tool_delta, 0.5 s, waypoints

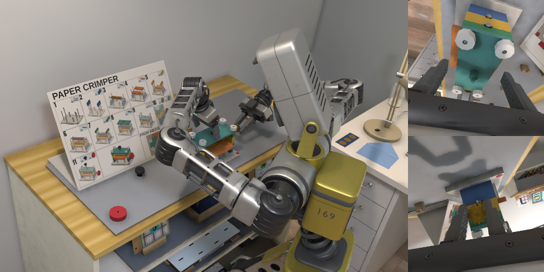R 227 938 1446, -60 52 -61, 67 -9 -74, 27. L 100 869 1315, 30 91 28, -71 1 71, 86. Base. Camera 1016, 6 56 82, 99 -10 0

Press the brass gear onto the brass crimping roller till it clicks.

R522502508503496488473 L500500500 B500500500
